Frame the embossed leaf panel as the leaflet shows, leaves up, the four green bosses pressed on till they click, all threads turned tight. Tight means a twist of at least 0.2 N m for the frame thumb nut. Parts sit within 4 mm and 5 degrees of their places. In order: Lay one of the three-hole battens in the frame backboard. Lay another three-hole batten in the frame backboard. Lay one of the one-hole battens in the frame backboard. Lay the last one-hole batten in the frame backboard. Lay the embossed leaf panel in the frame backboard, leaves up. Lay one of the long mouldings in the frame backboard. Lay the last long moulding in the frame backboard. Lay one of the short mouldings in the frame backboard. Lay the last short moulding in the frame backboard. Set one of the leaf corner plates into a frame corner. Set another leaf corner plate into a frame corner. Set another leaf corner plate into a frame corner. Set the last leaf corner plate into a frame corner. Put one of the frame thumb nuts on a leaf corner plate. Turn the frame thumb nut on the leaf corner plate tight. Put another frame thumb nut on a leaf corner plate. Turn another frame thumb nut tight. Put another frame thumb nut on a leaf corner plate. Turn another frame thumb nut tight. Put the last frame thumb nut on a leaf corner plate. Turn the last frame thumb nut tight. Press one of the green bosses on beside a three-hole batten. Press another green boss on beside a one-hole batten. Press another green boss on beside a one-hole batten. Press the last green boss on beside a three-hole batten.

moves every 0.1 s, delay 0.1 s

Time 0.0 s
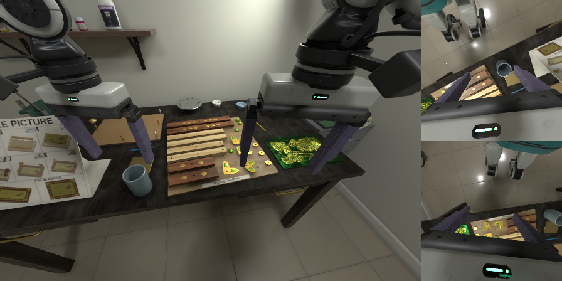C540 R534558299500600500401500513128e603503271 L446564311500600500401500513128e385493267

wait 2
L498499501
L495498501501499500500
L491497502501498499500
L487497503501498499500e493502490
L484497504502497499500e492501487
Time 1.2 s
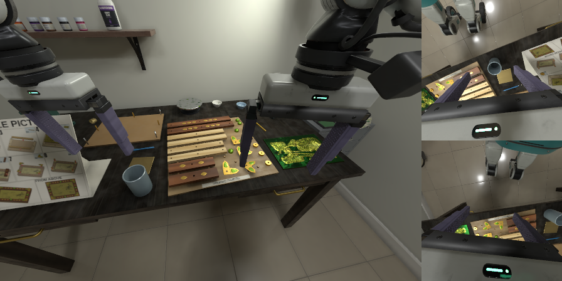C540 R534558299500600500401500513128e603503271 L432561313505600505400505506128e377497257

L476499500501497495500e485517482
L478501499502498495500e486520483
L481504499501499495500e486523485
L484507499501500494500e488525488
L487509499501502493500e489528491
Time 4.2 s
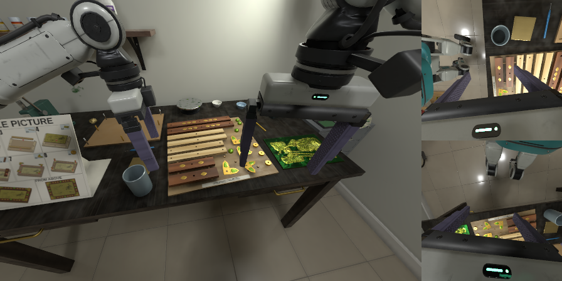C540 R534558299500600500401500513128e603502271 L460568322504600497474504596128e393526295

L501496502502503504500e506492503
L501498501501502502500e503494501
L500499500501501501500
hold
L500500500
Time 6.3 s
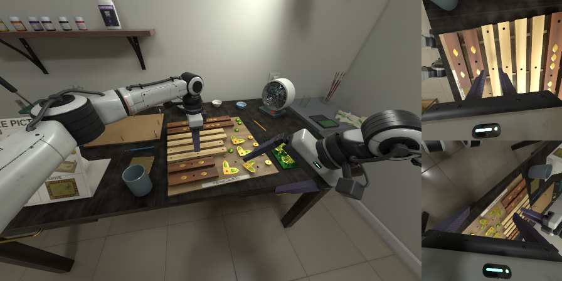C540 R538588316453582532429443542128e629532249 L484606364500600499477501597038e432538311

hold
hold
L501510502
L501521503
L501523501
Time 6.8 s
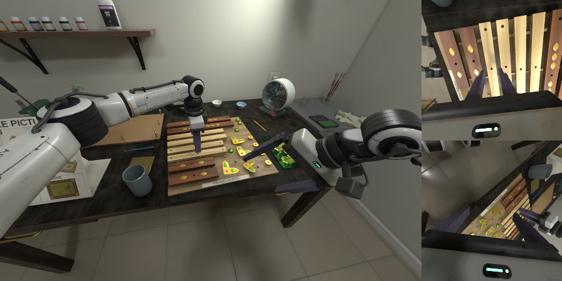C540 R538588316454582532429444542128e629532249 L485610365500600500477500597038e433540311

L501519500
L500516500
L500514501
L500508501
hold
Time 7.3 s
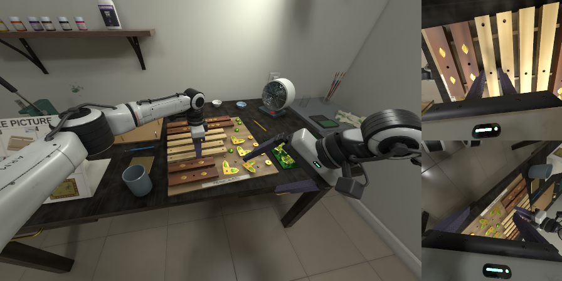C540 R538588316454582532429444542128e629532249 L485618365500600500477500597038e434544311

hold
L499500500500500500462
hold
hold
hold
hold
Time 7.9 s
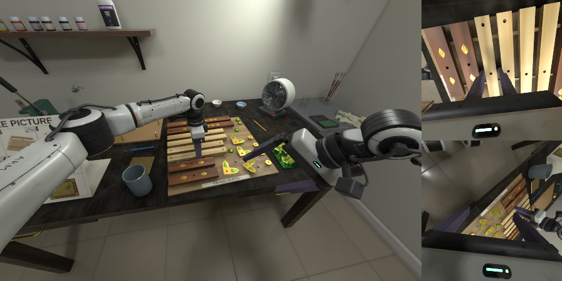C540 R538588316454582532429444542128e629532249 L485619365500600500477500597034e433544311

hold
hold
hold
L500492500
L500484499
L496473497
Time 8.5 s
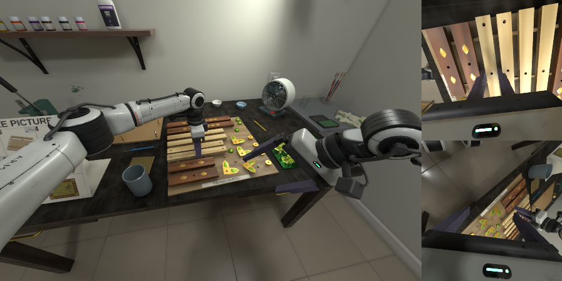C540 R538588316454582532429444542128e629532249 L485615365500600500477500597033e433543311

L490467494500501500500
L474472485500503500500
L458480476500504500500
L451487472499505500500e443494484
L452491472498505500500e450494480
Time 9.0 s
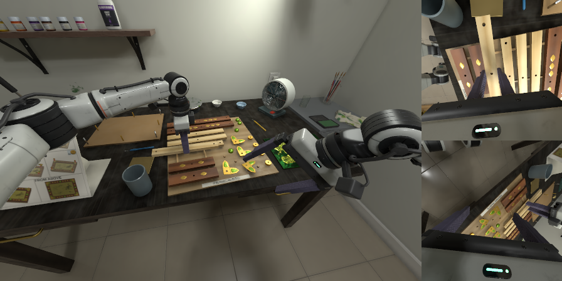C540 R538588316453582532429443542128e629532249 L468602356500600501483499599033e411537306

L460494476498503500500e460496481
L470496481499502500500
L484498490
L495499497
hold
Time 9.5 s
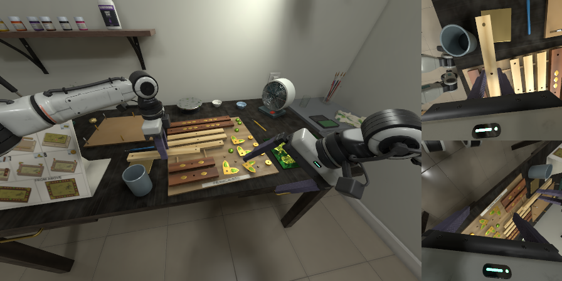C540 R538588316454582532429443542128e629532249 L455600348500600500486500599033e397536299

hold
hold
R500496500e500494500 L499496500e500495500
R500488500e500487500 L500488500e500488500
R500481499e500482500 L500481500e501482500
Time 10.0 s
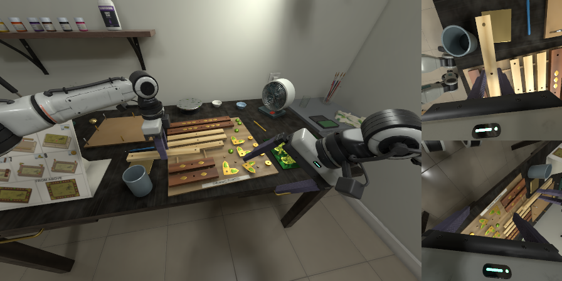C540 R538588316454582532429443542128e629531249 L455600348500600500486500599033e397536299

R500476499e500478500 L500476500e501478500
R500474500e500476500 L500474500e501476500
R500478500e500479500 L500477500e501478500
R500482500e500482500 L500481500e500482501
R500481500e500481500 L500481500e501481500
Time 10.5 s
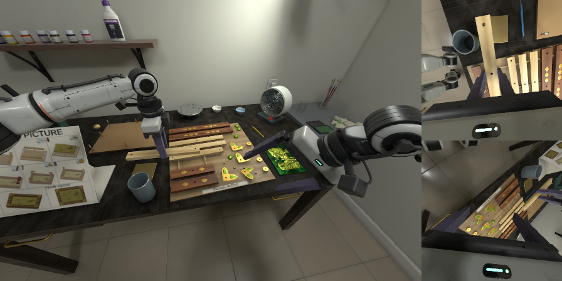C540 R538586316454582532429444542128e629531249 L455598348500600500486500599033e397535299

R500483500e500483500 L500484500e501483500
R500486500e500486500 L500486500e500486500
R500487500e500487500 L500487500e500486501
R500489500e500486500 L500489500e500485501
Re500490500 L500494500e500490501
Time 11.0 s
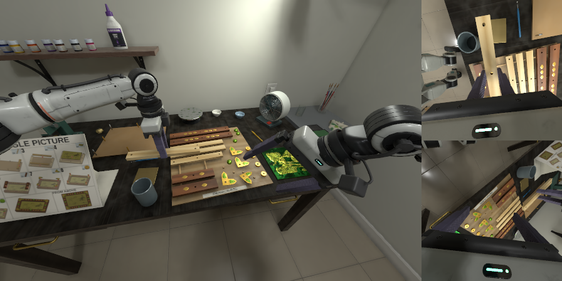C540 R538587316454582532429444542128e629531249 L455599348500600500486500599033e397535299

L500499500
hold
hold
hold
hold
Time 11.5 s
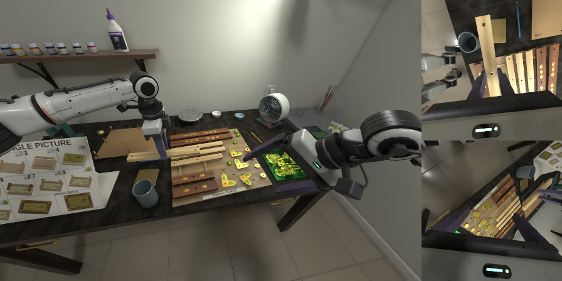C540 R538588316454582532429444542128e629531249 L455600348500600500486500599033e397536299

B502500496
B506500489
B510500480
B514500472
R501500500 B518499465
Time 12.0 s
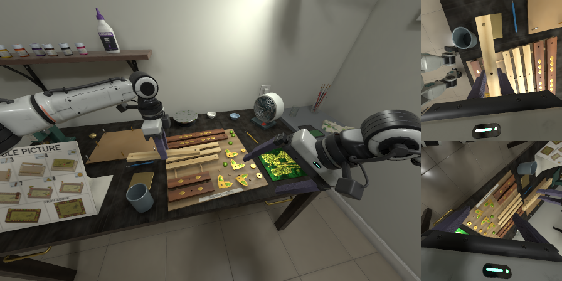C540 R538588316454582532429444542128e629531250 L455600348500600500486500599033e396536297

L501500500 B522499458
B525499451
L501500501 B528499445
R501500500 B531498440
B533498435
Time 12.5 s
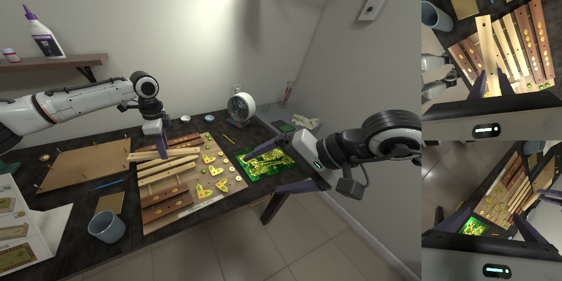C540 R538588316454582532429444542128e630531249 L455600348500600500486500599033e398536300

B535498430
B537497426
B539497423
B540497422
L501500500 B541497420
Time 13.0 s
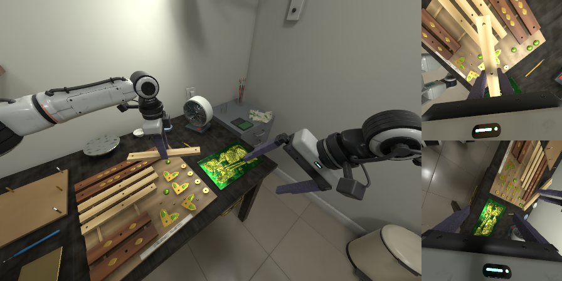C540 R538588316454582532429443542128e629531249 L455600348500600500487500599033e398536299

B541497420
B541497420
B540497421
B539497423
B538497426
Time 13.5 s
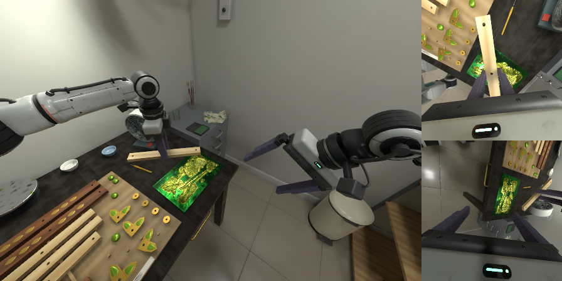C540 R538588316454582532429443542128e629531249 L455600348500600500486500599033e398536300

B536498429
L500499500 B534498433
B531498438
B528499444
B525499450
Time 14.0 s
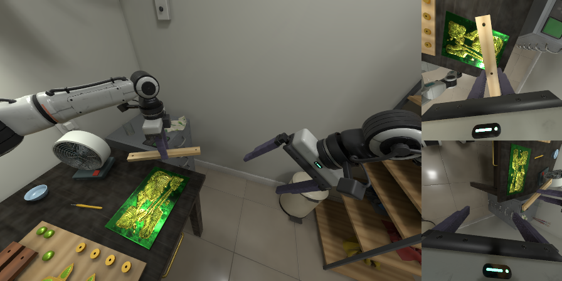C540 R538588316453582532429443542128e629531249 L455600348500600500487500599033e398536299

B522499456
L499500499 B519499463
B515500471
R499500500 B511500479
B507500487
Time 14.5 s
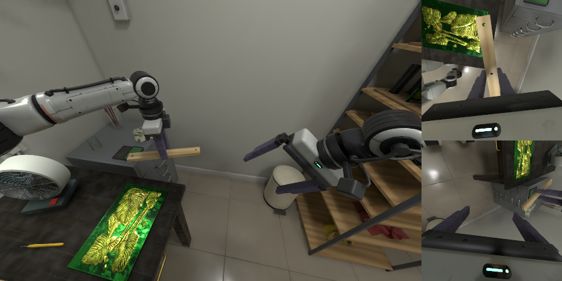C540 R538588316453582532429443542128e629531249 L455600348500600500486500599033e397536298

R499499500 L499499499 B503500494
hold
L499499500
hold
R500501500
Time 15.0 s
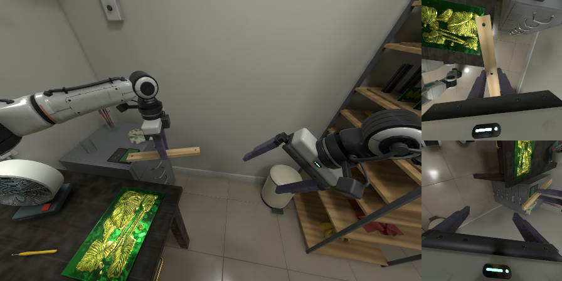C540 R538588316454582532429444542128e629531249 L455600348500600500486500599033e397536299

hold
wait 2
B499500500
B495500500
B490500500
B484500500
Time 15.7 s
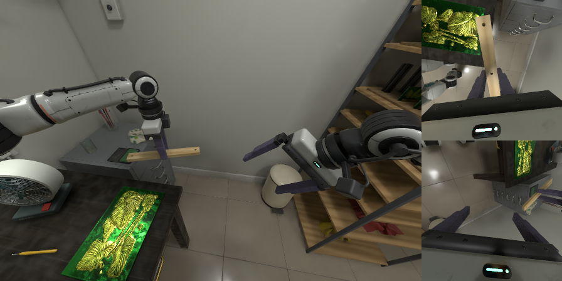C540 R538588316454583532429444542128e629531249 L455600348500600500486500599033e397536299

B479500499
B473500499
B468500499
B463500499
B459500499
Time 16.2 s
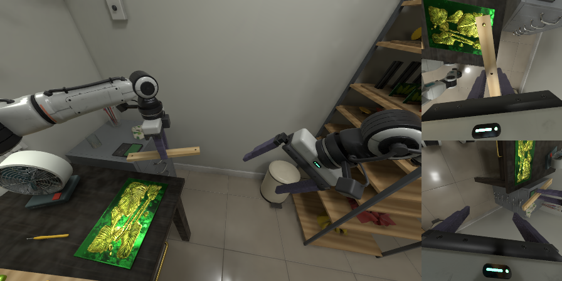C540 R538588316454582532429444542128e629531247 L455600348500600500486500599033e397536297

B454500499
B450500499
B446500499
B443500499
B440500499
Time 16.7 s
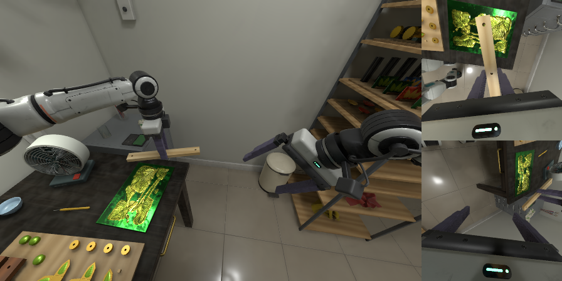C540 R538588316454582532429444542128e629531249 L455600348500600500486500599033e397536299

B437500499
B434500499
B432500498
B430500498
B429500498
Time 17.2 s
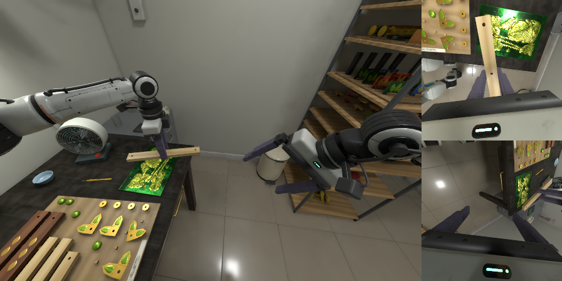C540 R538588316454582532429444542128e629531245 L455600348500600500486500599033e397536295

B428500499
B428500499
B428500498
B429501498
B430501498
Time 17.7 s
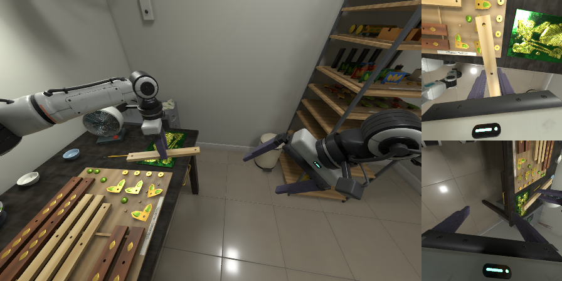C540 R538588316454582532429444542128e629531249 L455600348500600500486500599033e397536299

B431500499
B432500499
B434500499
B437500498
B441500498
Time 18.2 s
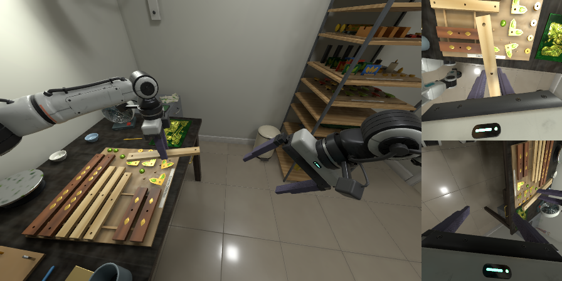C540 R538588316454582532429443542128e629531249 L455600348500600500486500599033e397536299

B444500499
B447500499
B451500499
B456500499
B460500499
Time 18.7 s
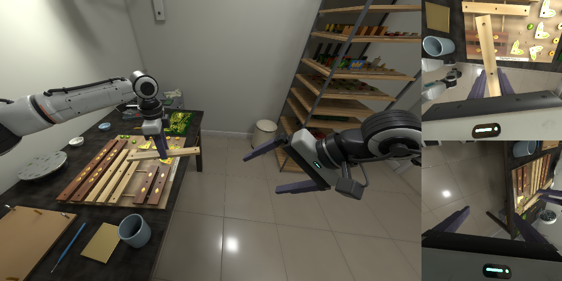C540 R538588316454582532429443542128e629531247 L455600348500600500486500599033e397536297

B465500499
B470500499
B475500500
B480500500
B486500500
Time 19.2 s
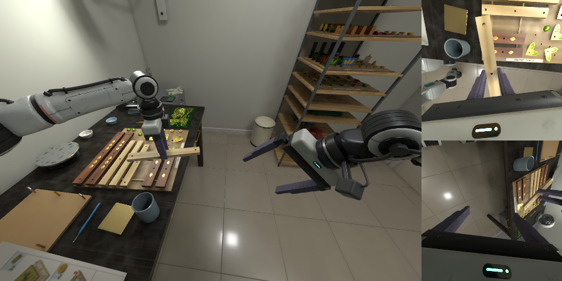C540 R538588316454582532429443542128e629531248 L455600348500600500486500599033e397536299

B491500500
hold
hold
hold
L494502495
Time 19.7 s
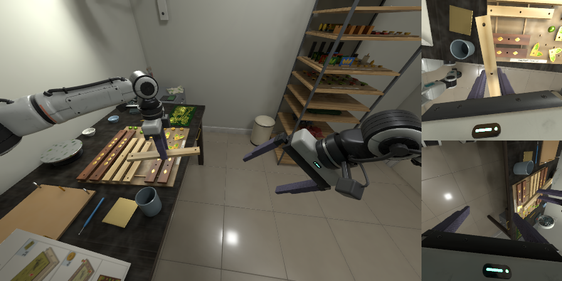C540 R538588316454582532429444542128e629531249 L455600348500600500486500599033e397536299

L486503489
L476505482500501500500
L467508476500502500500
L459511469499503500500
L453512464499503500500
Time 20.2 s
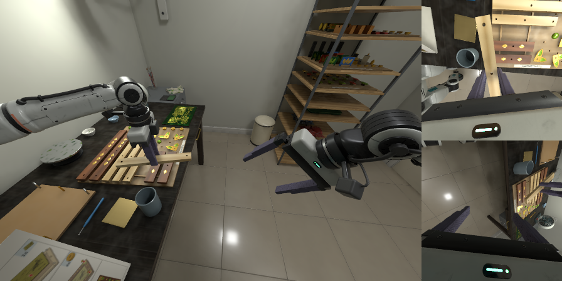C540 R538588316453582532429443542128e629531249 L442603339500600501489499599033e382538287

L450512463499503500500
L450512463499503500500
L450512463499503500500
L450513462499503500500
L450513462499504501500
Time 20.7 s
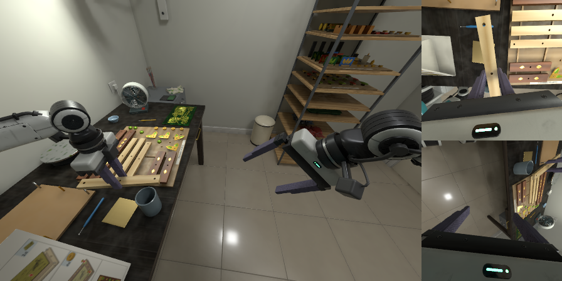C540 R538588316453582532429443542128e629531249 L414610318501600501495500600033e365538256

L450512463500504501500
L450512463500504500500e492495442
L450512462499504500500e498496443
L450513463500503500500
L450513463500503501500
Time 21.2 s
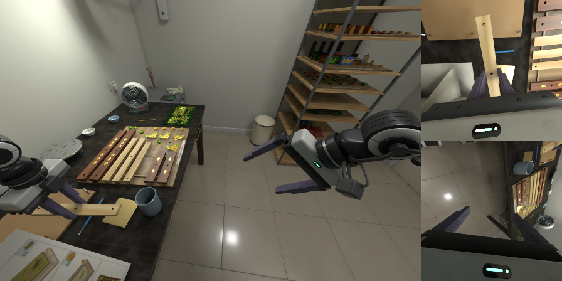C540 R538588316453582532429443542128e629531249 L389616299501600500502500600033e362536230

L450512462499504501500
L449512463500504501500e510496463
L449512463500503500500e511498466
L450512463500503500500e510498474
L451512463500503501500e509499479
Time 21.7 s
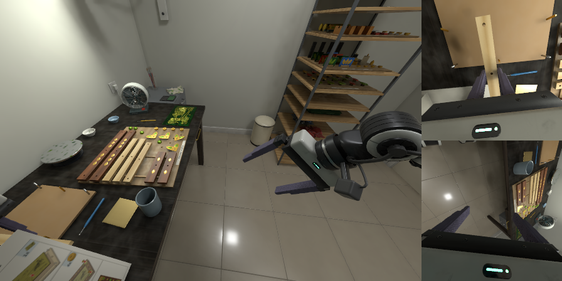C540 R538588316453582532429443542128e629532249 L361624278501600500508499600033e366533207

L454511466500503501500e507501484
L461510471
L471507478
L484504488
L495501497
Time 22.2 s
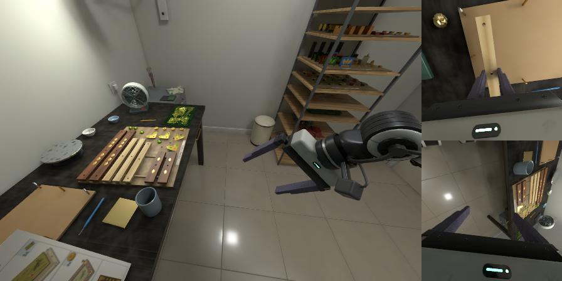C540 R538588316454582532429444542128e629532249 L337630260501600500512500599033e370534199

hold
hold
hold
L490499491
L480499482
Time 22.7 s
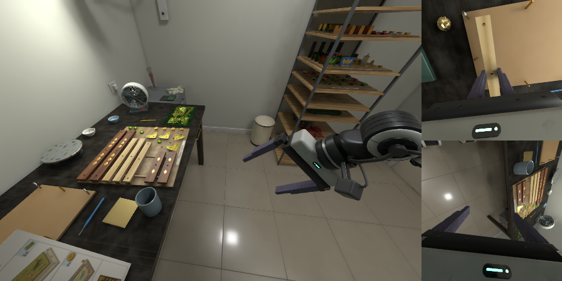C540 R538588316454582532429444542128e629532249 L336630260500600500512500599033e370534199

L477500478500500500500
L479501480
L486504487
L493506494
L497507498
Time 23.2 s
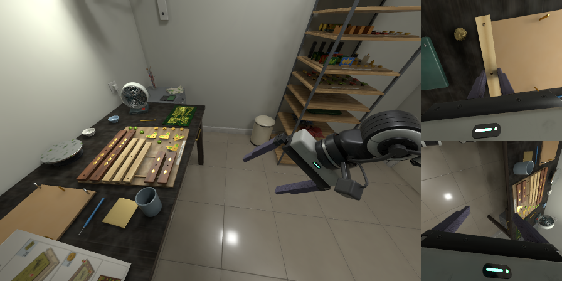C540 R538588316454582532429444542128e629532249 L326631250501600500512500599033e371535197

L499507499
L500509500
L500511500
L500512500
L500510501
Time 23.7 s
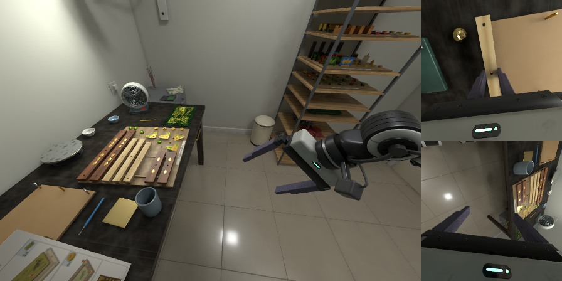C540 R538588316454582532429444542128e629532249 L326636250500600500512500599033e370536198

L501506500
hold
L500500500
hold
L500501500
L500506500
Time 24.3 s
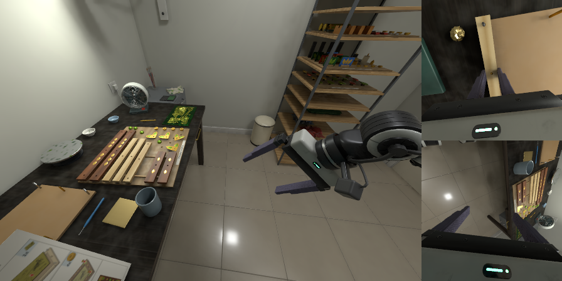C540 R538588316454582532429444542128e629532249 L326639250500600500512500599033e370537199

L500511500
L500511500
L500508500500500500510
L500504500500500500508e500505500
hold
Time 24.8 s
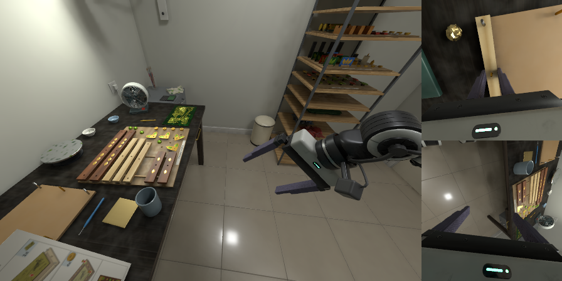C540 R538588316454582532429444542128e629531249 L326643250500600500512500599043e369539201

hold
hold
hold
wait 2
L500487500
L501474502500500500503
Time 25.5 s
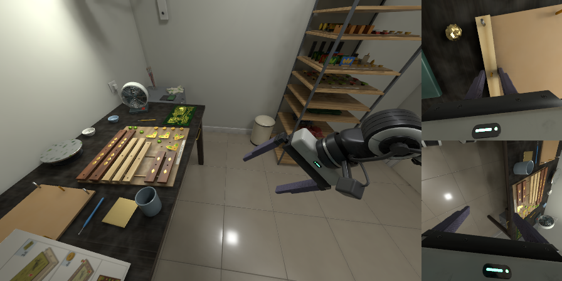C540 R538588316454583532429444542128e629531249 L326641250500600500512500599041e369538200

L510468510500497500500
L520468522500492500500
L529480533500487500500
L536495542500482500500e493499514
L540501545500479499500
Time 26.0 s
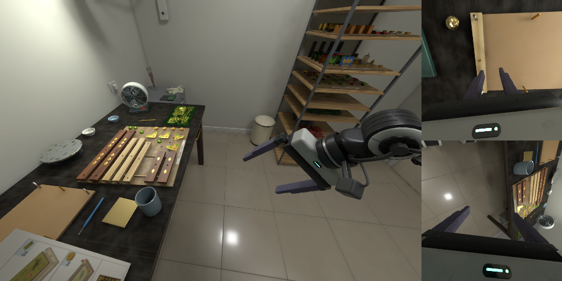C540 R538588316454582532429444542128e629531249 L336628261500600500497500600044e370533199

L540501545500477499500
L540500545500475500500
L539500545500473500500
L539501544500472499500e490509536
L539501545500472499500
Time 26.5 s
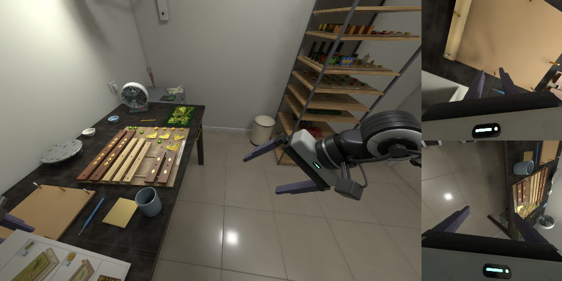C540 R538588316454582532429444542128e629532249 L360630289500600500447500585044e363536219

L540500545501473500500
L540500545501473500500
L540500545500473499500
L539501544500473499500
L539501544500475500500
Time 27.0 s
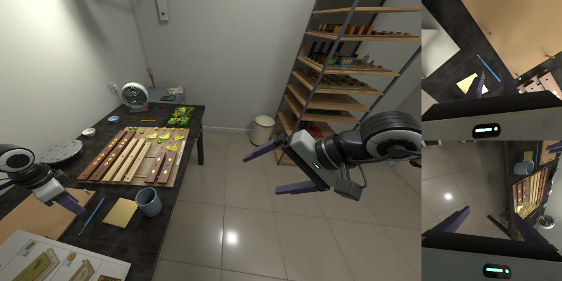C540 R538589316454583532429444542128e629532249 L382630314500600500412500547044e362539246

L539500545501477500500
L538500544501479500500
L536500540500482500500
L530500533500488500500
L522500526501493500500
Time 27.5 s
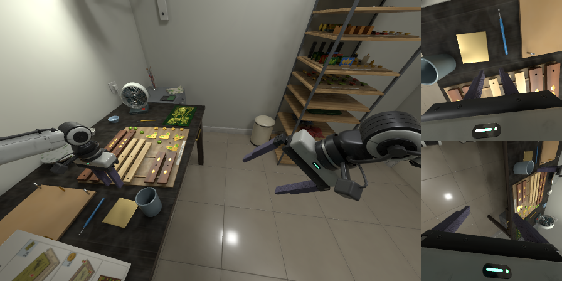C540 R538589316454583532429444542128e629532249 L402630337500600499401500513044e371542272

L512500514
hold
hold
hold
hold
